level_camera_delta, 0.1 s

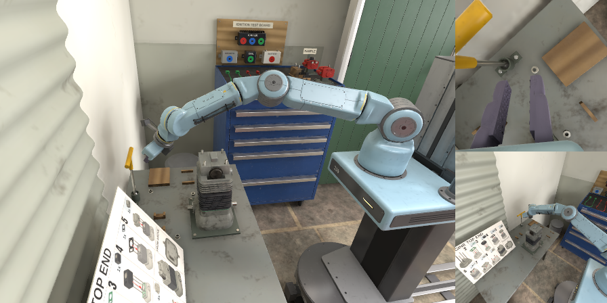R -251 525 832, -54 82 19, 33 0 94, 23. Camera 691, 2 51 86, 100 -5 0

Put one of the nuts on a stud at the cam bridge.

R500523500
